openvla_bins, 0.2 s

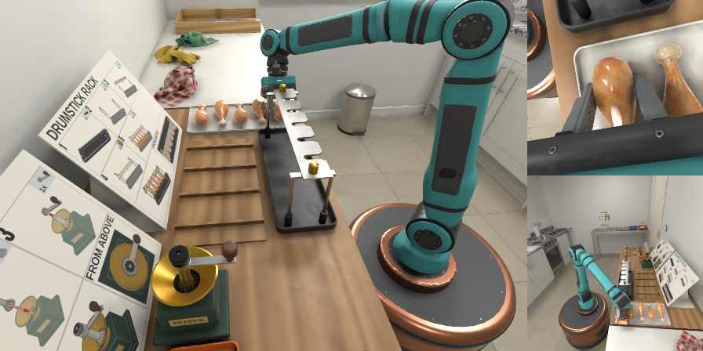R 55 -212 1021, 6 98 17, -99 8 -12, 44. Camera 1394, 1 -76 -65

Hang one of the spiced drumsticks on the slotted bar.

136 119 114 135 114 130 84
